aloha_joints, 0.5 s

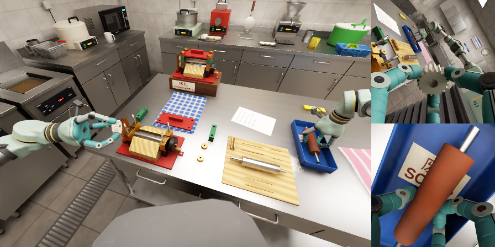R joints 91 68 -114 54 -99 82 -105, 458 -654 25, 3 -1 -100, -42 -91 0, 26, tips 0 -33 147, 6 14 140, -6 14 140. L joints 49 63 -56 101 -35 67 -109, 448 169 239, 0 -100 1, 0 1 100, 33, tips 0 25 145, 22 -12 146, -21 -12 146. Torso joints 383. Base. Head -7 45. Camera 107 -11 571, 70 -9 -71, -12 -99 0
[0.855, 1.099, -0.969, 1.762, -0.619, 1.175, -1.897, 0.23, 0.000, 0.025, 0.145, 0.022, -0.012, 0.146, -0.021, -0.012, 0.146, 1.580, 1.191, -1.995, 0.945, -1.731, 1.429, -1.837, 0.18, 0.000, -0.033, 0.147, 0.006, 0.014, 0.140, -0.006, 0.014, 0.140, 0.383, 0.000, 0.000, 0.000, -0.121, 0.778]

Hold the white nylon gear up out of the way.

[0.855, 1.099, -0.969, 1.760, -0.619, 1.177, -1.897, 0.13, 0.000, 0.015, 0.142, 0.009, -0.005, 0.140, -0.009, -0.005, 0.141, 1.605, 1.196, -2.000, 0.957, -1.748, 1.452, -1.840, 0.37, 0.000, -0.044, 0.147, 0.028, 0.021, 0.145, -0.027, 0.023, 0.144, 0.383, 0.000, 0.000, 0.000, -0.120, 0.779]
